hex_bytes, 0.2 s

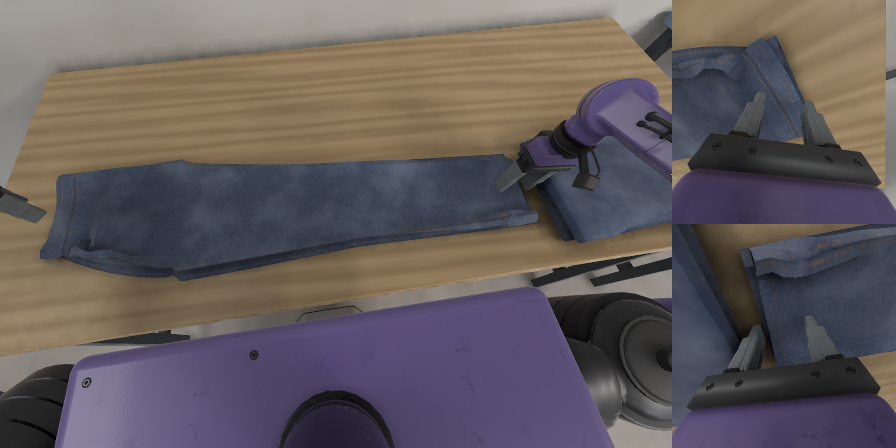R 398 520 333, -15 99 -2, -98 -15 -15, 58. L -596 467 242, 9 100 1, -88 7 47, 52. Base. Head -9 66. Camera 1347, 0 91 41, 100 0 0

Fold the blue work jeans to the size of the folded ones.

8017FC8128008008006267D68137F381A7E568568D800800800800800
